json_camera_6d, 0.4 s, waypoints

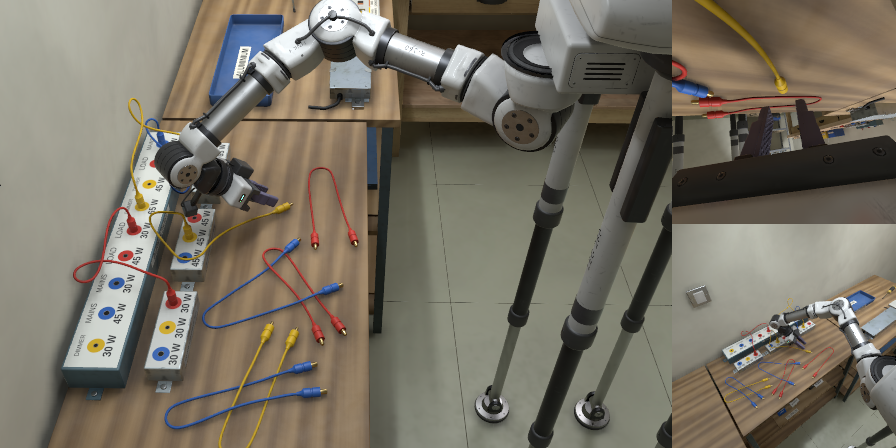R -138 -56 1406, 60 21 77, -58 -56 60, 28. Base. Camera 1804, -1 -73 -69
{"arm": {"position": [-0.138, -0.056, 1.406], "rotation": [-0.552, 0.805, 0.216, -0.576, -0.556, 0.599], "gripper": 0.028}, "base": [0.000, 0.000, 0.000]}

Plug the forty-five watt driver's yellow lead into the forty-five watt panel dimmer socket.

{"arm": {"position": [-0.115, -0.033, 1.448], "rotation": [-0.547, 0.808, 0.219, -0.582, -0.555, 0.594], "gripper": 0.028}, "base": [0.000, 0.000, 0.000]}
